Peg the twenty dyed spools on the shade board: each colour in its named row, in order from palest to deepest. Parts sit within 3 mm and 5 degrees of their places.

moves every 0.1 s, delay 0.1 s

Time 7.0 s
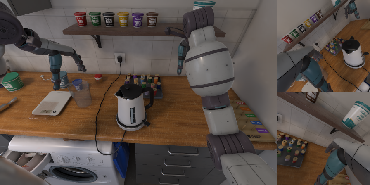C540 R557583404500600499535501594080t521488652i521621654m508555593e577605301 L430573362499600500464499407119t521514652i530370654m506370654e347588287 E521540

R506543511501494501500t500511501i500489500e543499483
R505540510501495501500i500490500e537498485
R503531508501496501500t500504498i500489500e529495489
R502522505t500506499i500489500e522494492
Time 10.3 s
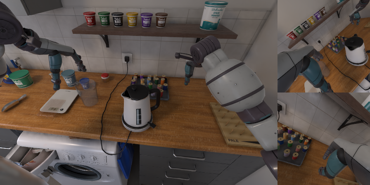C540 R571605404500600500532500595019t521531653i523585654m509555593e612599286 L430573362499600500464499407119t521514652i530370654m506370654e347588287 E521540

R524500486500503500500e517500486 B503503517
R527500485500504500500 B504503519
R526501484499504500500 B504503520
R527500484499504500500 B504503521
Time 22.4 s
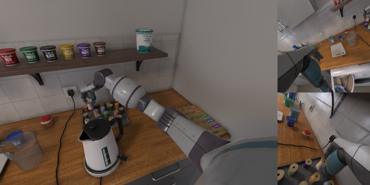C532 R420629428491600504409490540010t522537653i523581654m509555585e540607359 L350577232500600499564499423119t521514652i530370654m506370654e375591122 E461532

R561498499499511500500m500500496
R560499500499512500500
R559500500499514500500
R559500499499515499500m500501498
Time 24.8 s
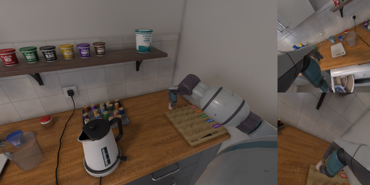C532 R557629427499600510494490599011t522537652i523581654m509556579e635603313 L350576232500600499564500423119t521514652i530370654m506370654e375591122 E461532

R501501500
hold
hold
R499502501
R499504501
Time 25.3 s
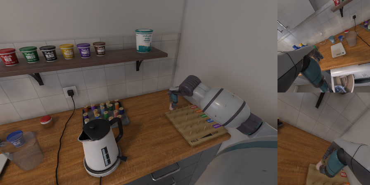C532 R558629427499600510495490599011t522537652i523581654m509556579e636604312 L350576232500600499564499423119t521514652i530370654m506370654e375591122 E461532

R499506501
R499507500
hold
R500502500
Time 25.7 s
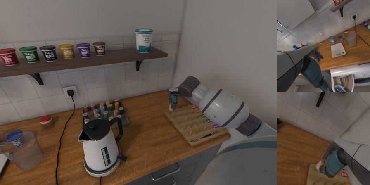C532 R557631427499600510495490599011t522537652i523581654m509556579e635604312 L350576232500600499564499423119t521514652i530370654m506370654e375591122 E461532

hold
hold
hold
R500510500t500504499i500495499
R500520500t501500500i500499500
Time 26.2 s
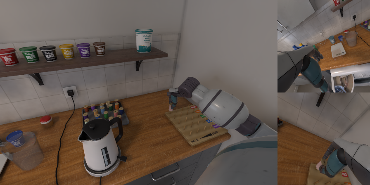C532 R557632427499600510495490599011t522537652i523581654m509556579e635604311 L350576232500600499564499423119t521514652i530370654m506370654e375591122 E461532

R500525500t500499500i500501500e499506495
R500520500
R500512500t500499500i500501500
Ri500501500
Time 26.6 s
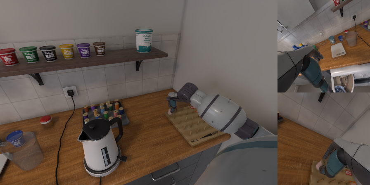C532 R557641427499600509495491599013t522535653i523582655m509556579e635607310 L350576232500600499564499423119t521514652i530370654m506370654e375591122 E461532

Rt500498500i500502500
hold
Rt500498500m500499502
R500499500t500498500m500499507
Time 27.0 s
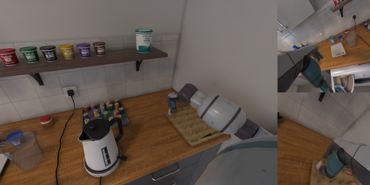C532 R557641427499600510495490599016t521534653i523584655m509556579e635607309 L350576232500600499564499423119t521514652i530370654m506370654e375591122 E461532

R499488500i500501500m500498509
R497473499t500498500m500499509
R484469499500498500500m500500503
R467478498500495500500m500500503
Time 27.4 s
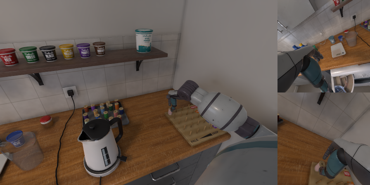C532 R555633427499600510494490599018t521531653i523585655m509554589e635605312 L350576232500600499564499423119t521514652i530370654m506370654e375591122 E461532

R453489499500490500500m500500503
R445496499499487500500m500500503e489482530
R442500498499484500500m500501503
R441501498500482500500
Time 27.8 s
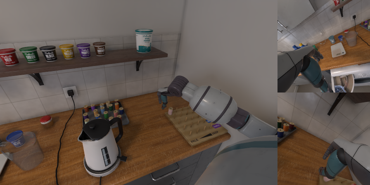C532 R537630426499600509481491598018t521531653i523585655m509554591e632600321 L350576232500600499564499423119t521514652i530370654m506370654e375591122 E461532

R442503497500480501500
R442502498500480502500
R443501498500480502500
R443502498500479501500
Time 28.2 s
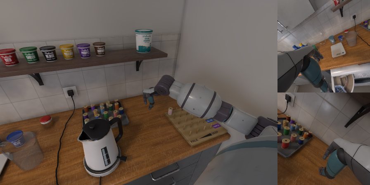C532 R514631426497600508456491589018t521531653i523585655m509555593e623597332 L350577232500600499564499423119t521514652i530370654m506370654e375591122 E461532

R442502498500479501500
R441502499500479502500
R440501499500481502500
R441502498500482501500
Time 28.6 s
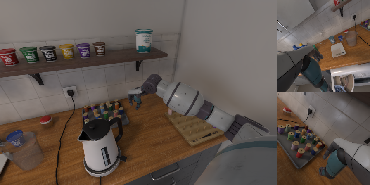C532 R488632425494600506430491571018t521531653i523585655m509555593e604605343 L350577232500600499564499423119t521514652i530370654m506370654e375591122 E461532

R441503498500484501500
R444505498501486501500
R455508498501490501500
R469512498500494501500
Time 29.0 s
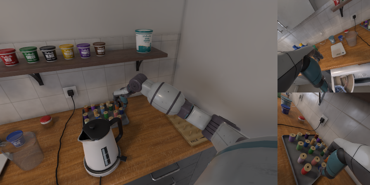C532 R466634424493600505417491556018t521531653i523585655m509555593e586610349 L350577232500600499564499423119t521514652i530370654m506370654e375591122 E461532

R484510499
hold
hold
hold
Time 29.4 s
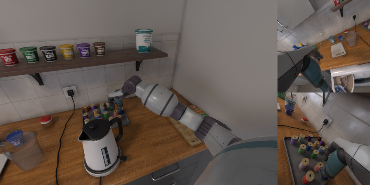C532 R461637424492600505416491554018t521531653i523585655m509555593e582612350 L350577232500600499564499423119t521514652i530370654m506370654e375591122 E461532

R500501500
hold
hold
R500500501
hold
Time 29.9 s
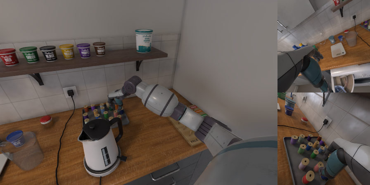C532 R462637424492600505417490554018t521531653i523585655m509555593e582612349 L350577232500600499564499423119t521514652i530370654m506370654e375591122 E461532

hold
hold
R499509500
R498517501
R498522500
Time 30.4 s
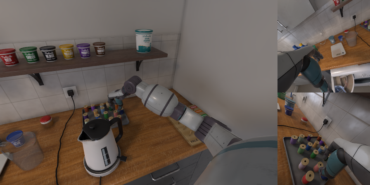C532 R461638424492600505417490554018t521531653i523585655m509555593e582612349 L350577232500600499564499423119t521514652i530370654m506370654e375591122 E461532

R499518501
R500512500
hold
hold
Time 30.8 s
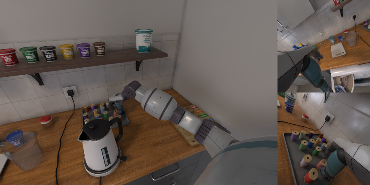C532 R461645424492600505416491554018t521531653i523585655m509555593e581615348 L350577232500600499564499423119t521514652i530370654m506370654e375591122 E461532

hold
hold
Rt500502500i500497500
R501500501500501500500t500504500i500496500
Ri500496500
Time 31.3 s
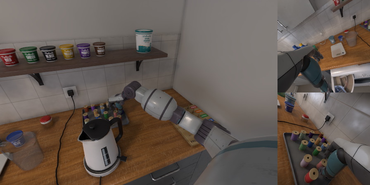C532 R461645424492600505417490554017t521532653i523584655m509555593e581615348 L350577232500600499564499423119t521514652i530370654m506370654e375591122 E461532

Ri500496500
Rt500503500i500495500
R500497499t500501500i500498499
R500482499t501505499i501495498m500500497
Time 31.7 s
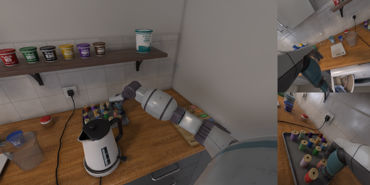C532 R461645424492600505417490555013t521534653i523580655m509555593e581615348 L350577232500600499564499423119t521514652i530370654m506370654e375591122 E461532

R502466500t501509498i501492498m500499496
R512456502500502500500i501492498
R524460501500504500500t501509498i501492498m500500496
R539472503500507500500t501510498i501491498m500500496
